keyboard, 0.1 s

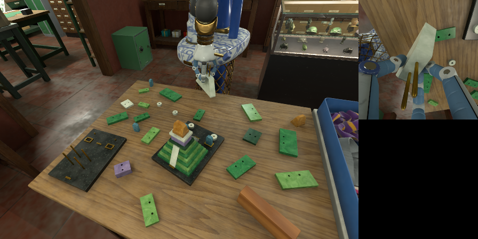R 78 376 636, 0 100 1, -93 0 -37, 14, tips 0 -30 146, 4 5 145, -8 5 144. Base. Camera 1318, -5 69 72, 100 7 0

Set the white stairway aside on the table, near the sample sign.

> f1 e1 x14
